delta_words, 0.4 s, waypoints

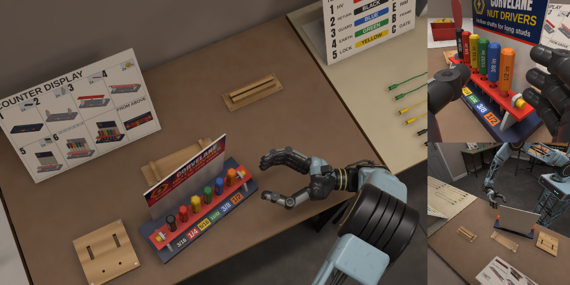R 166 1289 442, -100 0 1, 1 1 100, 68, tips 0 -47 177, 30 44 178, 0 44 178, -30 44 178. Base. Camera 2275, 1 92 39, 100 -1 0

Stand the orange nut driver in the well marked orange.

R right 15 up 11 near 6 tipaway 0 open 3t500498500i500501500m500501500r500500500 B500500500
